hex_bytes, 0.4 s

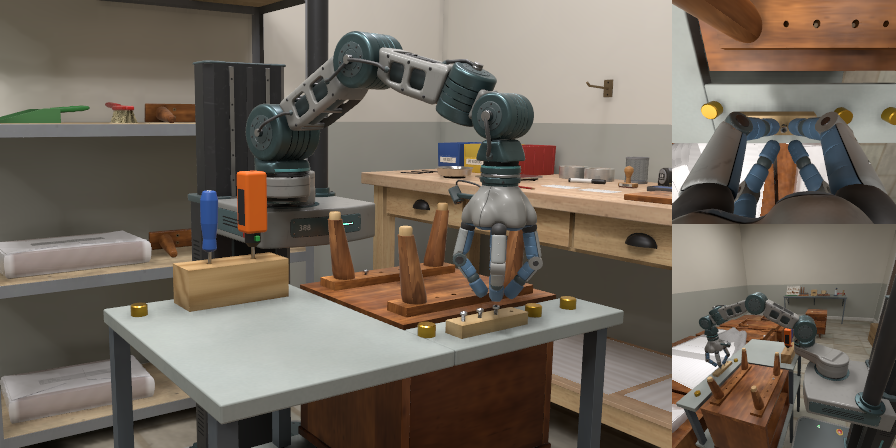R 249 258 1065, 0 100 0, 98 0 -20, 24, tips 0 -22 157, 22 0 157, 0 21 157, -21 0 157. Base. Camera 321, 0 15 99, 100 0 0

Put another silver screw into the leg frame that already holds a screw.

7F78058F87FE7F580ED9D800800800800800800800800800800800800800800800
